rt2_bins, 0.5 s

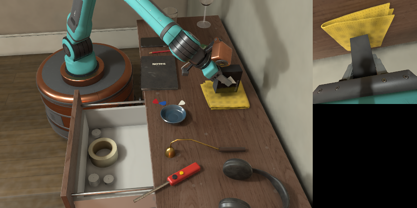R 731 644 312, -1 73 -69, -100 -3 -2, 43. Camera 1617 304 1064, -72 6 -69, 10 100 -1

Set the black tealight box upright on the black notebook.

0 112 106 146 85 114 145 156
